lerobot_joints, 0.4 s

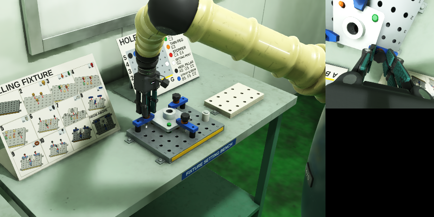R joints 117 -13 -52 109 71 -53 138, 642 -518 105, 1 -1 -100, 62 79 0, 30. Torso joints 700. Camera 488 776 913, 6 -85 -53, -100 -9 3
{"j1.pos": 117.1, "j2.pos": -12.8, "j3.pos": -51.5, "j4.pos": 108.6, "j5.pos": 71.1, "j6.pos": -53.3, "j7.pos": 137.5, "grip.pos": 27, "t1.pos": 700.1}

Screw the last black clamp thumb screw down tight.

{"j1.pos": 120.2, "j2.pos": -10.0, "j3.pos": -47.6, "j4.pos": 108.5, "j5.pos": 66.6, "j6.pos": -49.4, "j7.pos": 107.5, "grip.pos": 39, "t1.pos": 700.7}
